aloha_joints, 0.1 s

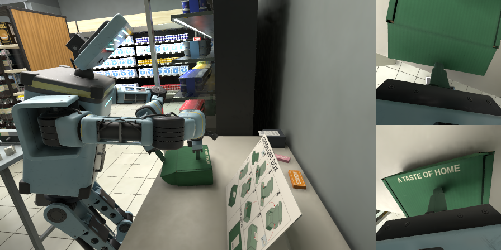R joints 104 18 -102 86 -92 64 -101, 512 -21 92, 5 20 -98, -19 -96 -21, 0. L joints 100 20 -112 132 -137 85 -71, 337 42 78, 41 -8 -91, -19 -98 0, 0. Torso joints 465. Base. Camera 338 -903 604, 14 93 -35, 98 -18 -7
[1.746, 0.343, -1.950, 2.297, -2.389, 1.483, -1.243, 0.00, 1.816, 0.321, -1.780, 1.499, -1.604, 1.122, -1.762, 0.00, 0.465, 0.000, 0.000, 0.000]

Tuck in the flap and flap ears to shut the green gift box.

[1.747, 0.344, -1.949, 2.296, -2.388, 1.481, -1.245, 0.00, 1.809, 0.319, -1.786, 1.494, -1.609, 1.117, -1.763, 0.00, 0.465, 0.000, 0.000, 0.000]
